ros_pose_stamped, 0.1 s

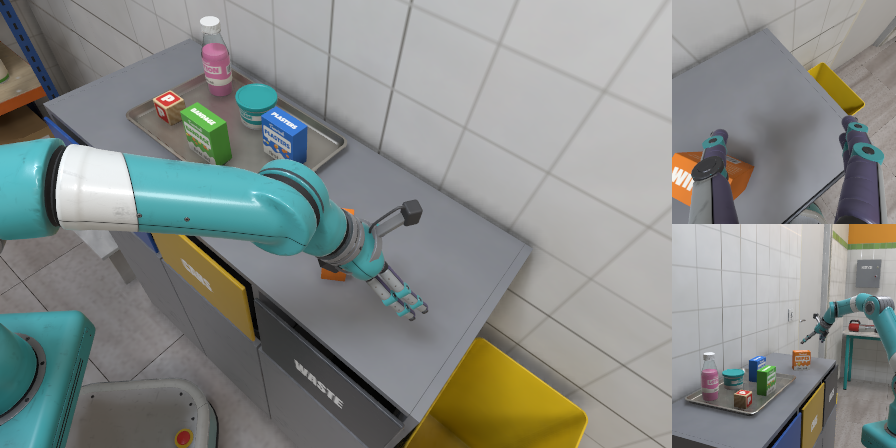R 108 -585 122, 13 -65 -75, -98 -20 0, 106, tips 0 -64 122, 10 62 123, -10 63 123. Camera -171 -442 599, 59 -12 -80, -9 -99 8
pose: {position: {x: 0.1076, y: -0.5852, z: 0.1223}, orientation: {x: 0.725, y: -0.591, z: 0.274, w: 0.223}}
gripper: {position: 0.1059}
thumb: {thumb_x: 0.0000, thumb_y: -0.0639, thumb_z: 0.1223}
index: {index_x: 0.0097, index_y: 0.0625, index_z: 0.1233}
middle: {middle_x: -0.0097, middle_y: 0.0627, middle_z: 0.1232}

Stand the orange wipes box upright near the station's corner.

pose: {position: {x: 0.1095, y: -0.5828, z: 0.1322}, orientation: {x: 0.725, y: -0.591, z: 0.274, w: 0.223}}
thumb: {thumb_x: 0.0000, thumb_y: -0.0640, thumb_z: 0.1223}
index: {index_x: 0.0097, index_y: 0.0624, index_z: 0.1233}
middle: {middle_x: -0.0097, middle_y: 0.0627, middle_z: 0.1233}
